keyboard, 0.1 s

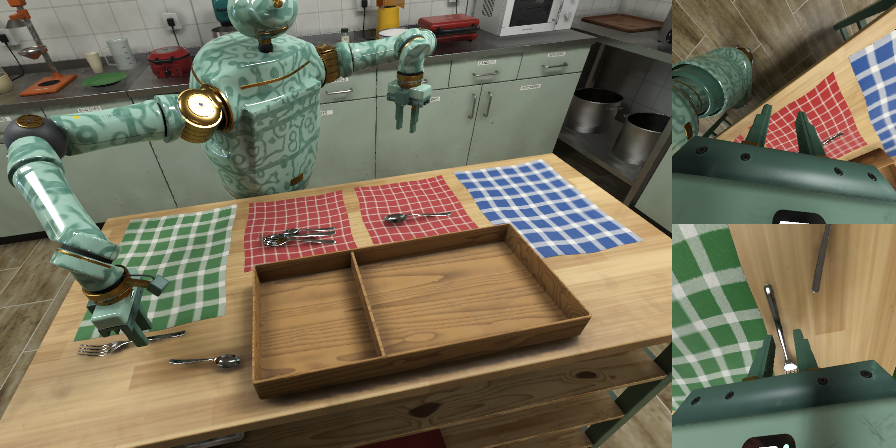R -406 570 393, 1 100 -1, 21 -1 -98, 27. L 179 446 978, -1 100 0, 77 0 -64, 34. Base. Camera 606, -4 63 77, 100 6 0

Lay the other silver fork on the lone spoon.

R> f5
